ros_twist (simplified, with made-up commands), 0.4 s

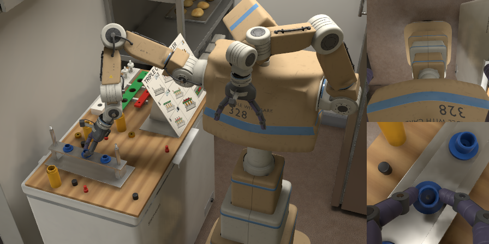R 253 -637 108, 27 -50 -82, -87 -49 1, 20, tips 0 -18 146, 0 19 146. L 284 -9 434, 0 0 -100, 0 -100 0, 126, tips 0 75 146, 0 -74 147. Base. Camera 1434 300 1390, -72 -31 -63, -36 93 -5

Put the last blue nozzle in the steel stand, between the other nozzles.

right_twist: {linear: {x: 0.000, y: 0.000, z: 0.000}, angular: {x: 0.00, y: 0.00, z: 0.00}}
right_gripper: {position: 0.032}
right_thumb: {thumb_x: 0.000, thumb_y: -0.033, thumb_z: 0.006}
right_index: {index_x: 0.000, index_y: 0.035, index_z: 0.006}
left_twist: {linear: {x: 0.000, y: 0.000, z: 0.000}, angular: {x: 0.00, y: 0.00, z: 0.00}}
left_gripper: {position: 0.126}
left_thumb: {thumb_x: 0.000, thumb_y: 0.000, thumb_z: 0.000}
left_index: {index_x: 0.000, index_y: 0.000, index_z: 0.000}
cmd_vel: {linear: {x: 0.000, y: 0.000}, angular: {z: 0.000}}
